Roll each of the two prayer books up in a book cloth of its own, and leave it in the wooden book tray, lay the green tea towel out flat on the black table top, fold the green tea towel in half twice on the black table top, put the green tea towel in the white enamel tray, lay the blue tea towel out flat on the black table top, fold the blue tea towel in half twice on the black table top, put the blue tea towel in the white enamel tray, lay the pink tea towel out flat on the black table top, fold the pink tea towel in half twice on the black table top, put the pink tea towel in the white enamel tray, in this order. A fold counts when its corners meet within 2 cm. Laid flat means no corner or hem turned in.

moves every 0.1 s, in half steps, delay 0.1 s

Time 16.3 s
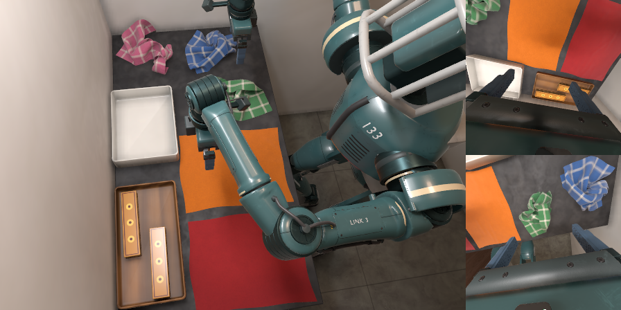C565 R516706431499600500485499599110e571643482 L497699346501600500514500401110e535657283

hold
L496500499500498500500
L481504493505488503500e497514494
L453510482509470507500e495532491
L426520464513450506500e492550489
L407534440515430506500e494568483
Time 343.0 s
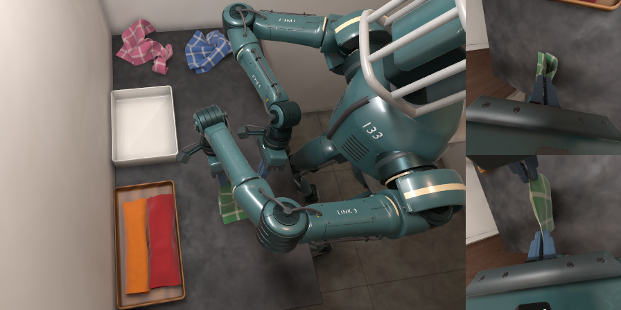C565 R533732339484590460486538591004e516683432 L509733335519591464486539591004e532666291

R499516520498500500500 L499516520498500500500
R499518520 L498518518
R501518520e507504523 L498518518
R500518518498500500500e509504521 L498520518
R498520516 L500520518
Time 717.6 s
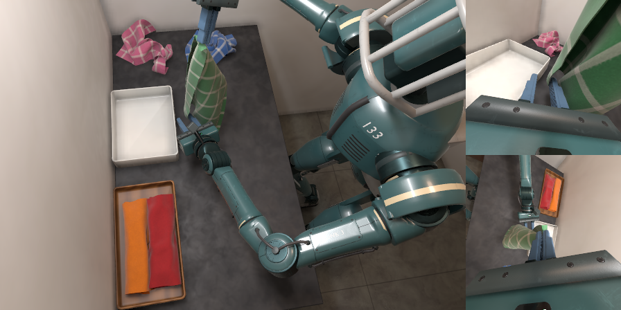C565 R494657391478582447428450452002e530669462 L479741390456535583588500547026e539703281

hold
L501500504500500500497
L499498506500500500495
L499496508e499498506
L499496508e497498508
L499498508e499500506
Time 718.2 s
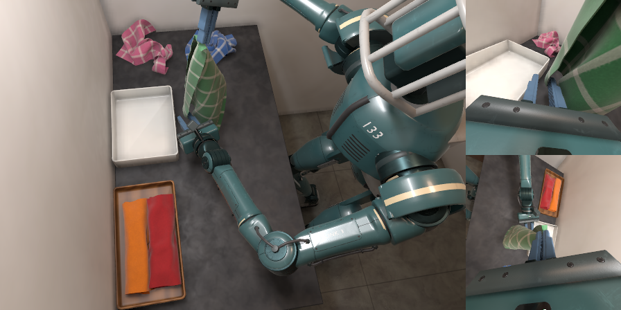C565 R494657391478582447428450452002e530669462 L479740392456535583588500547021e538703282

L499498506e497498506
Le500502502
L500498500500500500497e500502500
L500500500
L498500500500500500492
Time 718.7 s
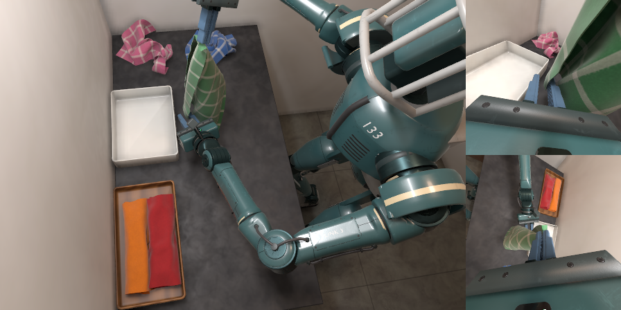C565 R494657391478582447428450452002e530669462 L478740393456535583588500547018e538703283

hold
L500500500
hold
L500500500500500500491
L500500500
hold
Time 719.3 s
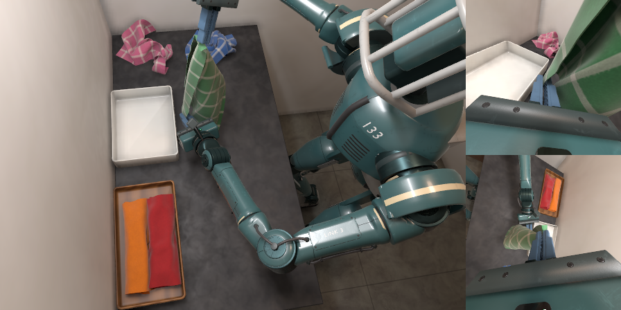C565 R494657391478582447428450452002e530669462 L478740393456535583588500547002e538702283

hold
hold
hold
hold
hold
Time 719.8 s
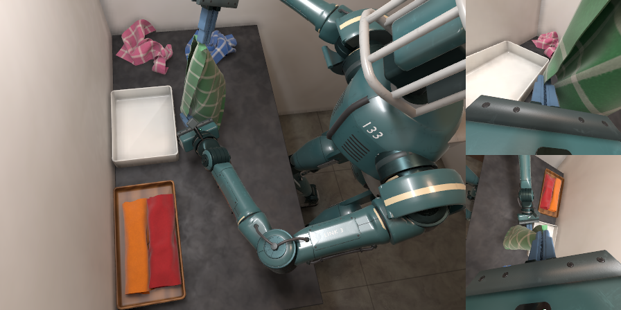C565 R494657391478582447428450452002e530669462 L478740393456535583588500547002e538703283

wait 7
Le510522499
Le516538500
Le518538500
L502502498
R504498501500502498500 L505500493496500499500e505508495
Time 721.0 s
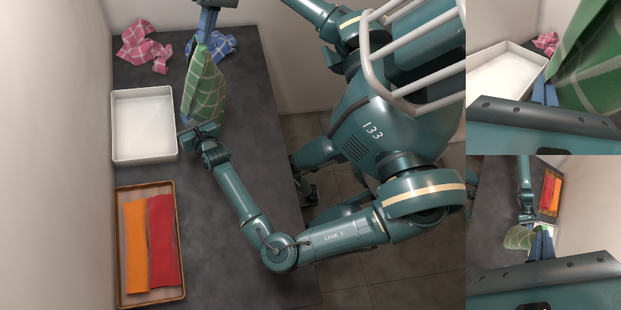C565 R494657391478582447428450452002e530669462 L478740393456535583588500547002e541709283

R507498505499504496500 L507498491492502497500e499494492
R507498505499506494500 L509496489489502495500
R507498507499506494500 L510494486487502496500
R507496507499506492500e507490507 L512492484487504494500
R509496507499508492500e512488513 L514494484487504494500
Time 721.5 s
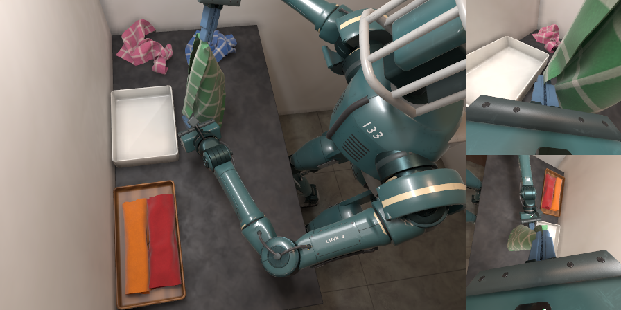C565 R496656393480583448422454457002e531668463 L481738389460546579589501545002e540706280

R509498509499510492500e512490513 L514492482487504494500
R511498509499510490500e509490509 L515492480487506494500
R513498508498512488500e509492509 L519490479487506494500
R514498510498512488500 L519490477485504492500
R514498510500512488500 L521488475485506492500
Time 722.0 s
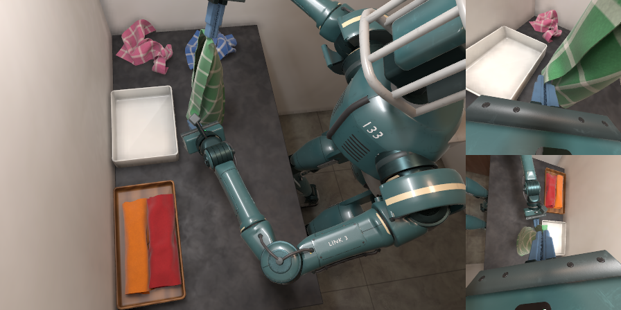C565 R499656395482584449415461466002e534665466 L486737384465557575591501542002e539698276

R514498510500514488500 L521488475485506492500
R514498510498514488500 L521488473485506492500
R516500512498514486500 L525486474483506492500
R516500512498516486500 L524486472483508490500
R517500510500516486500 L524484470485508490500
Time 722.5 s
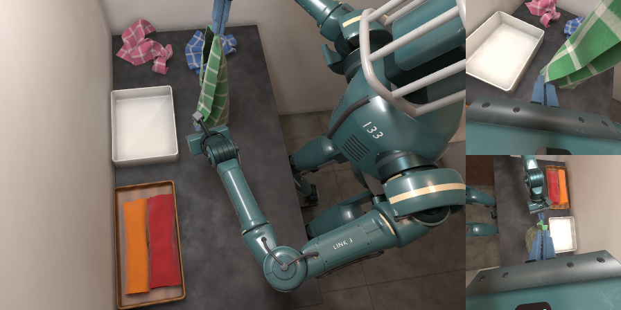C565 R503655398486585450406472480002e536665468 L492733375476571566594499535002e538689272

R517502510500516486500 L526484470484506490500
R518504512500518484500 L528484472483506492500
R518504512500518484500 L526482472485508492500
R517504510500518484500 L528482470485508490500
R517506510500518484500 L530482468484508490500
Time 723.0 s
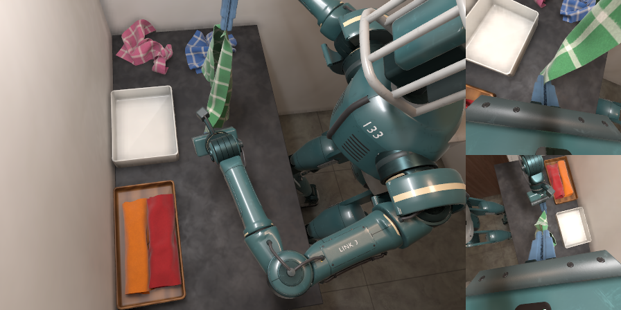C565 R507656401490587452401485494002e538665470 L499728368485581557595497530002e539682268

R518508512500520484500 L530480470484508490500
R519508509500520484500 L528480470485508490500
R519510509502520484500 L530480470485508490500
R519510509502520484500 L530482470486506490500
R519512507502520484500 L530482470486506490500
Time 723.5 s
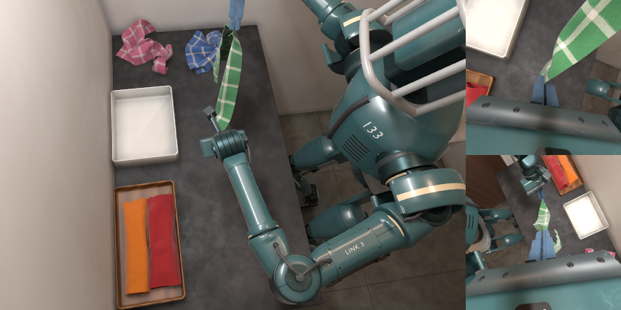C565 R513659404494588454401500513002e541665473 L508723360496589546597492524002e540676265

R519514507502520484500 L532480469486508490500
R521514507502522482500 L532480471486508490500
R521516507502522482500 L532480471489508491500
R521518507502520484500 L532482471489506491500
R519518505502520484500 L530482472489506491500
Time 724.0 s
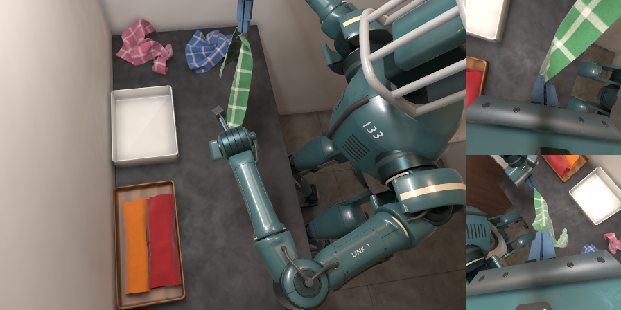C565 R518663405500590456407515532002e545666476 L516718352507593535597486519002e541670263

R521518505502522484500 L531480474489506491500e505476495
R521520505504522483500 L533482475491506491500e509480489
R521522503504520483500 L533482475491506493500e509484489
R519522504504520483500 L531482474493504493500e510486486
R521524503504522485500 L529482476493504493500
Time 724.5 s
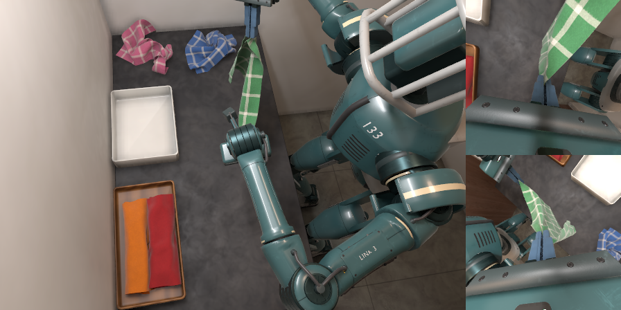C565 R523669407505591458418528551002e549668479 L525713344515595526597481516002e544665260

R520524501504522485500 L531484478
R520524501504520485500 L531484478498502498500
R518524500504520485500 L529484478
R518526500504520485500 L528484480498500498500
R518526500504520485500 L528484482
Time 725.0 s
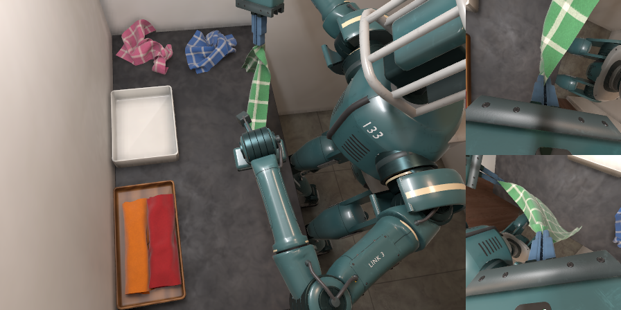C565 R529676407509591460435536567002e553669482 L533708338517596524597479515002e548663254

R518526500504520485500 L528484482498502498500
R518526498504518487500 L528486482
R518526498504518487500 L526488482
R518524498504518487500 L526488484500502498500
R518524498504516487500 L526486486497502496500
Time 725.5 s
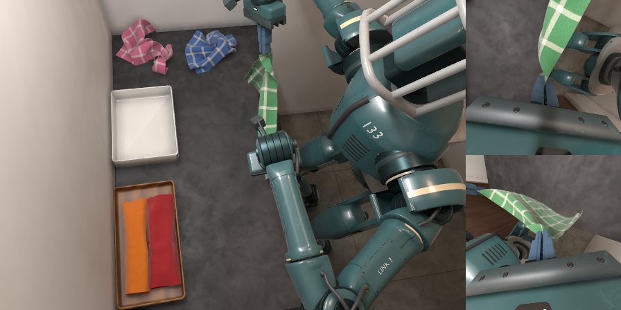C565 R534683406514591462452540578002e557671484 L541704334518596522597478514002e552662250

R516524496505516489500 L524488487
R516524496505516489500 L523488489
R516522496505516489500 L521488489500500498500
R514522496505514489500 L521490489498502498500
R514522496505514491500 L519490489498502498500
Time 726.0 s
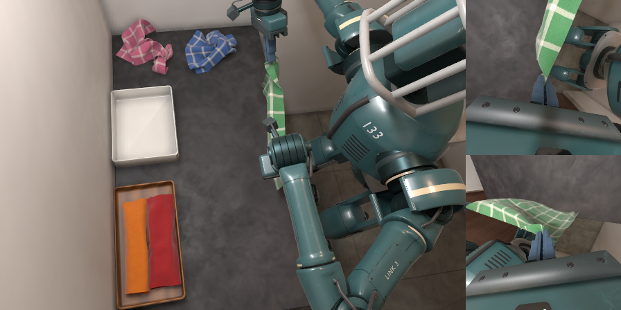C565 R538690405518591464470540587002e559672485 L547701330520596520596477513002e555660247

R514520496505512491500 L519490491
R511518494503512492500 L517492494500500498500
R509516495503512492500 L515492494498502498500
R510516497503510494500 L513492494498502498500
R510514497503508495500 L513494494
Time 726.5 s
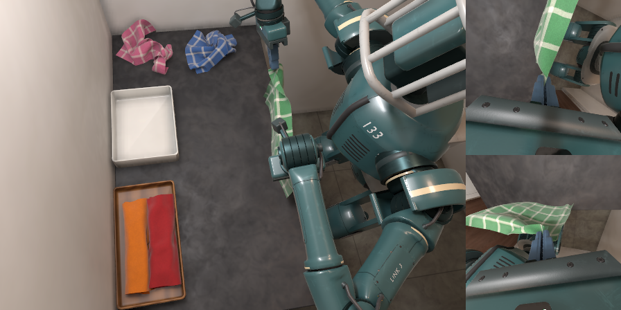C565 R541695404521591465482539590002e560673485 L552699329521596519596476513002e557659246

R510514497503508495500 L513494494500500498500
R508512497503508495500 L511494494
R506510497501506496500 L508496497498502498500
R504506497501504496500 L506498499
L504498499
